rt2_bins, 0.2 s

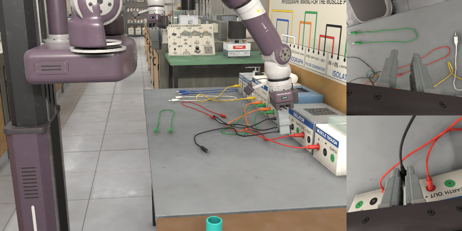R 577 -69 856, 16 -2 -99, 14 99 0, 11. L 241 470 1048, -1 -19 -98, 42 89 -17, 24. Base. Camera 140 -1135 1217, 10 96 -28, 99 -10 -1

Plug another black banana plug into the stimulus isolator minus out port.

0 144 126 115 128 127 147 255 128 128 128 128 128 128 190 128 128 128
